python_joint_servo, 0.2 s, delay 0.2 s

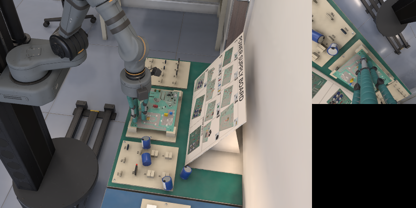R joints -20 45 17 127 -12 40 56, 471 -73 846, 2 -3 -100, -100 -1 -2, 21. Torso joints 670. Base. Camera 655 -861 1775, -10 67 -73, 99 15 0
arm.servo_j([-0.349, 0.780, 0.305, 2.214, -0.209, 0.690, 0.974])
arm.gripper.move(0.021)
torso.move(0.670)
base.move(0.000, 0.000, 0.000)

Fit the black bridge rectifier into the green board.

arm.servo_j([-0.347, 0.776, 0.292, 2.209, -0.214, 0.711, 0.968])
